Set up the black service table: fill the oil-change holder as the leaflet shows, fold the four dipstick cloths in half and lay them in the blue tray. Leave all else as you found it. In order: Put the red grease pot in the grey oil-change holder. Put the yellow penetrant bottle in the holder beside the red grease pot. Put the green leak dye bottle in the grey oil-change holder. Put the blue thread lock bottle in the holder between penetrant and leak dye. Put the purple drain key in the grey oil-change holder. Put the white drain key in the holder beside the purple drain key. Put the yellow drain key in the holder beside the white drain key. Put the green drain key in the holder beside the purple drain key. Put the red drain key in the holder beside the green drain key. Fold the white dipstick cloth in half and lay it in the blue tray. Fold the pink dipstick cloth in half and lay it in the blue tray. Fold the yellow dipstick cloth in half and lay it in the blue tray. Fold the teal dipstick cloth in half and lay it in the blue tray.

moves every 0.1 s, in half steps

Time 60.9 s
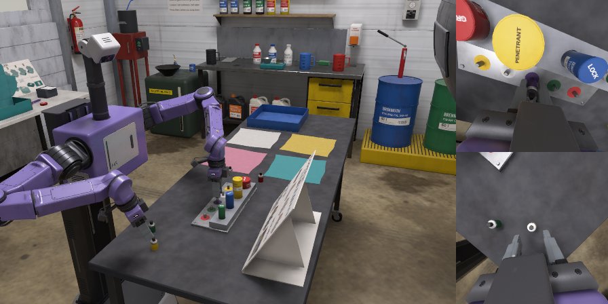C523 R430685512529594517548500412046e337632469 L487691584500600500477500403023e474612663

hold
L500502500
L498504499501500503500
L498508499
L498508499
L500508500
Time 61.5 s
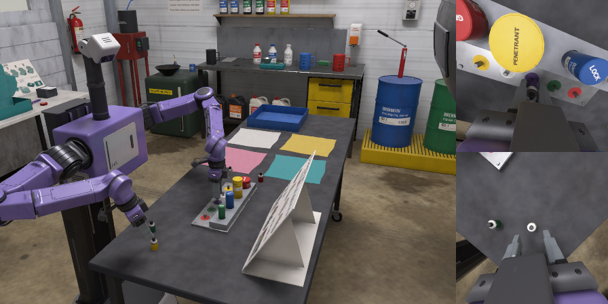C523 R430685512529594517548500412046e337632469 L487691584499600501477501403023e474613662

L500508500
L500510500
L500512500
L500512500e503512504
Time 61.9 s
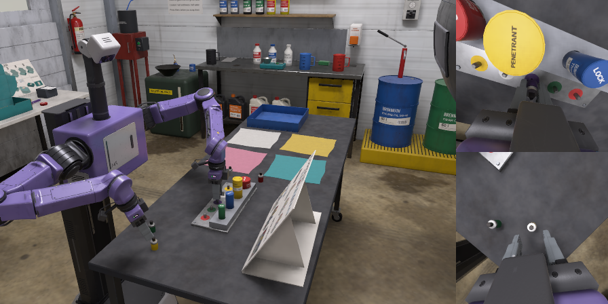C523 R430685512529594517548500412046e337632469 L487693583499600501477501403023e474613662

L499514502
L499512502
L499512502
L500512500
